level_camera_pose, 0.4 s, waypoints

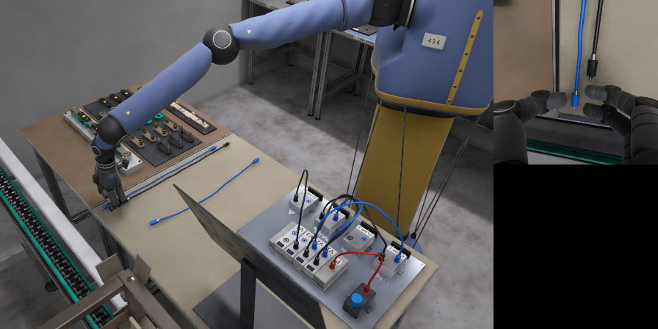R -480 1059 1035, -14 99 3, 70 12 -71, 23, tips 0 -24 158, 15 22 160, -15 22 160. Base. Camera 1087, 1 65 76, 100 -2 0
R380765509486599503570512429023t500500500i500500500m500500500 B500500500

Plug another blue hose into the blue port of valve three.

R380770509486599504569513429023t500499500
